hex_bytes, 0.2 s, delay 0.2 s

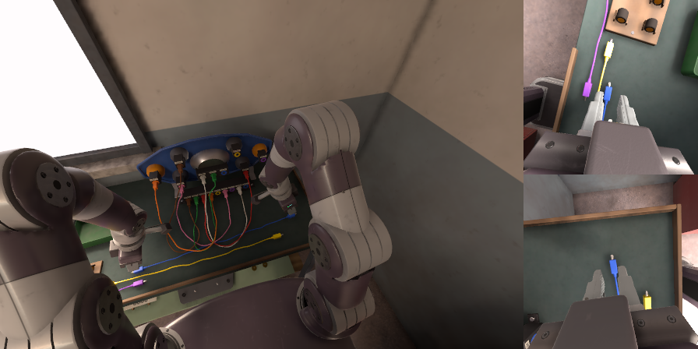R 102 632 401, 31 94 12, 38 -1 -93, 25. L -385 632 211, -32 94 -13, -38 0 93, 25. Base. Camera 695, 0 75 66, 100 0 0

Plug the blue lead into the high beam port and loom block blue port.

800800800800800800BCA8077FB8018057F27FBBD0800800800
